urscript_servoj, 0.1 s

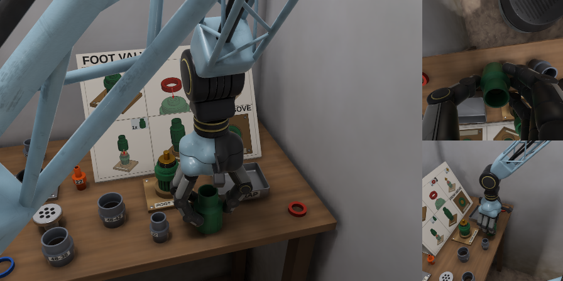R joints 36 42 55 127 -56 41 -75, 563 76 58, 0 0 -100, -69 72 0, 52, tips 0 -33 176, 30 26 177, 0 42 178, -30 27 178. Torso joints 471. Camera 163 -248 548, 65 53 -55, 63 -78 0
servoj([0.6329, 0.7308, 0.9558, 2.2113, -0.9793, 0.7160, -1.3111])
rq_move(168)
set_thumb([0.000, -0.033, 0.176])
set_index([0.030, 0.026, 0.177])
set_middle([0.000, 0.042, 0.178])
set_ring([-0.030, 0.027, 0.178])
set_torso([0.471])

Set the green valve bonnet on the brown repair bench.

servoj([0.6248, 0.7338, 0.9458, 2.2136, -0.9906, 0.7075, -1.3032])
rq_move(193)
set_thumb([0.000, -0.020, 0.172])
set_index([0.030, 0.023, 0.176])
set_middle([0.000, 0.033, 0.177])
set_ring([-0.030, 0.021, 0.176])
